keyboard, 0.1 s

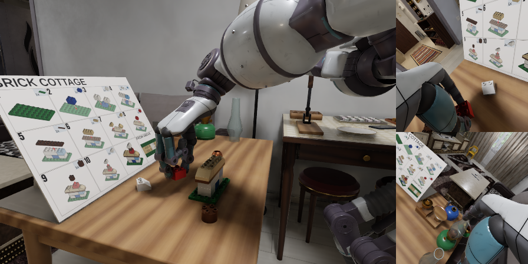R 176 -71 978, 0 100 0, -100 0 8, 119, tips 21 -14 152, 30 130 154, 6 130 155. L -46 204 502, -1 100 0, 69 1 73, 12, tips 21 -35 153, 23 -81 155, 9 -54 81. Camera 1024, 0 23 97, 100 -1 0

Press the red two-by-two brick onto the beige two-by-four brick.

L> d6 r12 w2 e6 j1 x12
